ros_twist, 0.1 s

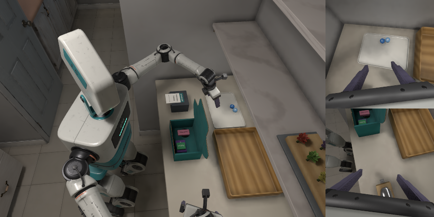R 545 -227 142, 3 36 -93, 100 -7 0, 128. L 554 400 124, 29 24 -93, 59 -81 -3, 84. Base. Camera 427 -440 1089, -13 58 -80, 97 23 1

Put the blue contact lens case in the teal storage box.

right_twist: {linear: {x: 0.000, y: 0.000, z: 0.000}, angular: {x: 0.00, y: 0.00, z: 0.00}}
right_gripper: {position: 0.128}
left_twist: {linear: {x: 0.192, y: 0.058, z: -0.123}, angular: {x: 0.00, y: 0.00, z: 0.00}}
left_gripper: {position: 0.084}
cmd_vel: {linear: {x: 0.000, y: 0.000}, angular: {z: 0.00}}
